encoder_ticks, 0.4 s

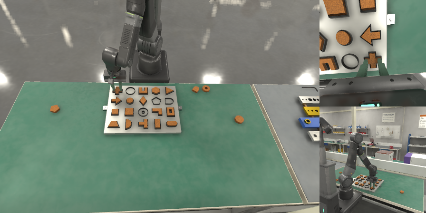R joints 27 24 122 0 34 -26, 286 -188 44, 0 0 -100, 0 -100 0, 28. Torso joints 421. Base. Camera 1004 -47 853, -59 9 -80, 6 100 7
2352,2319,3442,2044,2431,1749,28,421,0,0,2048

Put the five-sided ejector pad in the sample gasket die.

2419,2325,3354,2045,2511,1680,58,421,0,0,2048
